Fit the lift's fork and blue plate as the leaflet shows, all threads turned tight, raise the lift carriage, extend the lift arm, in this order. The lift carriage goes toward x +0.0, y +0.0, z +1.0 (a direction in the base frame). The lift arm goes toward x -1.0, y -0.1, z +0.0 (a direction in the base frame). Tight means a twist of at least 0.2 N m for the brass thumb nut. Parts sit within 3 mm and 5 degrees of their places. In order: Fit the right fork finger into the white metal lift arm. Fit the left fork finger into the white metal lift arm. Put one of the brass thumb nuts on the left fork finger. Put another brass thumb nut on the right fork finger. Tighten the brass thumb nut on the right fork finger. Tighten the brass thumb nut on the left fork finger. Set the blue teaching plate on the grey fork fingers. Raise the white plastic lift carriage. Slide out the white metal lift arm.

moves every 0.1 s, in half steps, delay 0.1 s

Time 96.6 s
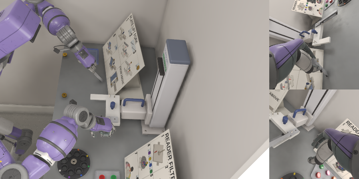C549 R500765413500600500595500531040t515519624i524574625m506574625r490540566e437728342 L480769507526593527430499571013t515473625i515434625m507456567r490459560e405724572

L469538469488500513500
L469542469487500511500
L472546472487500511500
L476548477488500513500
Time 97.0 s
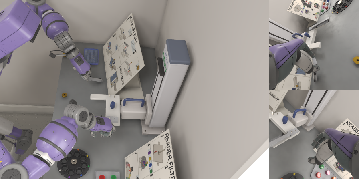C549 R500765413500600500595500531040t515519624i524574625m506574625r490540566e437728342 L473777500518597518430500571013t515473625i515434625m507456567r490459560e406726571

L479550478488500513500
L482552481487500511500
L485552484487500511500
L488552490488500513500e504510499
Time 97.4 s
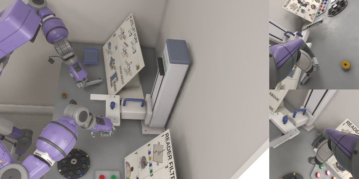C549 R500765413500600500595500531040t515519624i524574625m506574625r490540566e437728342 L468788496509599510430500571013t515473625i515434625m507456567r490459560e406729571

L493546492487500511500e504506499
L496542495489500511500
L495536498492500507500
L497530499495500504500
